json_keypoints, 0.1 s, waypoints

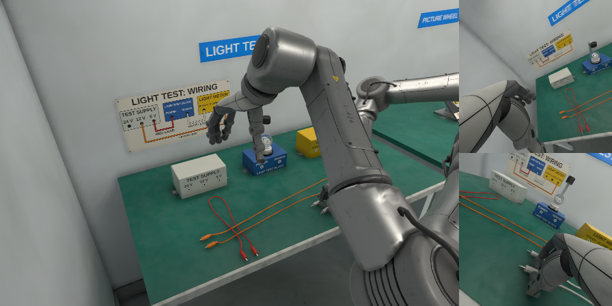R 442 79 3, 13 12 -98, 97 -22 10, 0, tips 18 39 121, 20 60 123, 7 47 73, -10 44 65. L 447 505 453, 0 0 -100, -100 0 0, 104, tips 9 10 133, 25 -112 135, 7 -113 135, -11 -113 131. Base. Camera 45 898 777, 64 -57 -52, -68 -73 -4
{"right": {"points": [427.0, 65.0, 120.8, 432.7, 81.3, 1.6, 452.1, 76.9, 3.6], "thumb": [17.9, 38.9, 121.1], "index": [19.9, 59.8, 122.8], "middle": [6.6, 47.2, 73.3], "ring": [-10.5, 43.9, 65.5]}, "left": {"points": [447.7, 505.4, 572.8, 385.6, 505.2, 452.9, 509.3, 505.2, 452.6], "thumb": [8.8, 9.9, 133.1], "index": [24.9, -112.5, 134.8], "middle": [6.5, -112.5, 135.3], "ring": [-11.4, -113.2, 131.3]}, "base": [0.0, 0.0, 0.000]}

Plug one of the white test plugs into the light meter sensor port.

{"right": {"points": [427.2, 66.0, 127.1, 433.1, 81.1, 7.7, 452.6, 76.8, 9.9], "thumb": [20.8, 61.8, 111.2], "index": [23.6, 38.6, 109.0], "middle": [6.6, 47.7, 68.3], "ring": [-10.5, 44.9, 62.5]}, "left": {"points": [448.2, 504.9, 572.7, 386.2, 504.8, 452.8, 509.9, 504.8, 452.7]}, "base": [0.3, -0.4, 0.001]}
